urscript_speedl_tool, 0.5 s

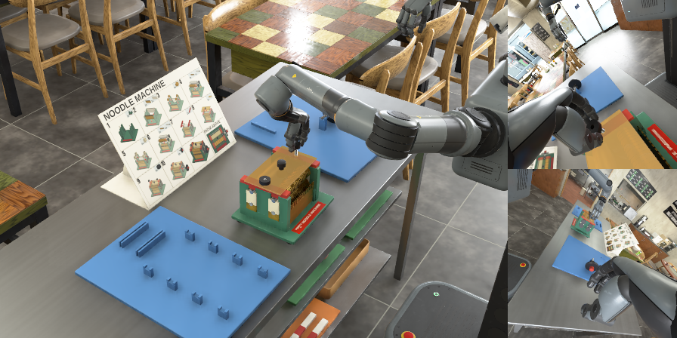R 534 893 2004, 1 100 1, -82 1 -57, 31, tips 17 23 123, 26 70 125, 6 70 125, -15 70 121. L 114 987 1474, -1 100 -1, -55 -1 -84, 20, tips 17 -27 123, 25 -64 124, 6 -63 124, -14 -58 121. Base. Camera 1172, 0 59 81, 100 0 0

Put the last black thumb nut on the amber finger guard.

speedl(in_tool([0.000, 0.000, 0.000, 0.00, 0.00, 0.00]), a=5) # right
rq_move(174) # right
set_thumb([0.000, 0.000, 0.000]) # right
set_index([0.000, 0.000, 0.000]) # right
set_middle([0.000, 0.000, 0.000]) # right
set_ring([0.000, 0.000, 0.000]) # right
speedl(in_tool([0.007, 0.001, 0.002, 0.03, 0.02, 0.00]), a=5) # left
rq_move(241) # left
set_thumb([0.000, 0.000, 0.000]) # left
set_index([0.000, 0.000, 0.000]) # left
set_middle([0.000, 0.000, 0.000]) # left
set_ring([0.000, 0.000, 0.000]) # left
set_base([0.000, 0.000, 0.000])
